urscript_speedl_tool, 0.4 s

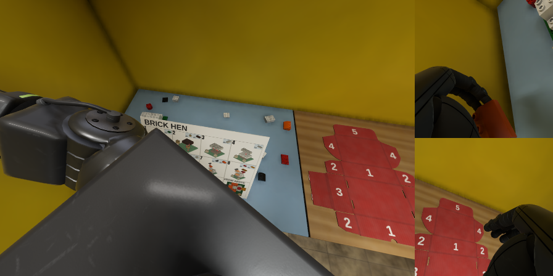R 519 226 32, 0 100 0, 65 0 76, 81, tips 13 -10 103, 18 89 104, 3 90 105, -11 90 102, -24 88 86. L -431 526 313, -32 94 -9, 31 1 -95, 43, tips 13 -8 105, 20 -64 105, 6 -64 105, -8 -34 50, -18 -33 44. Base. Head 40 61. Camera 1489, 0 88 48, 100 0 0

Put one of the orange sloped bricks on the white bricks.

speedl(in_tool([-0.001, -0.001, 0.000, 0.00, 0.00, 0.00]), a=5) # right
rq_move(0) # right
set_thumb([0.000, 0.000, 0.000]) # right
set_index([0.000, 0.000, 0.000]) # right
set_middle([0.000, 0.000, 0.000]) # right
set_ring([0.000, 0.000, 0.000]) # right
set_little([0.000, 0.000, 0.000]) # right
speedl(in_tool([0.006, -0.041, -0.199, 0.38, 0.01, 0.99]), a=5) # left
rq_move(165) # left
set_thumb([0.000, 0.000, 0.000]) # left
set_index([0.000, 0.000, 0.000]) # left
set_middle([0.000, 0.000, 0.000]) # left
set_ring([0.000, 0.000, 0.000]) # left
set_little([-0.001, -0.002, -0.002]) # left
set_base([0.000, 0.000, 0.000])
set_head([0.00, 0.00])
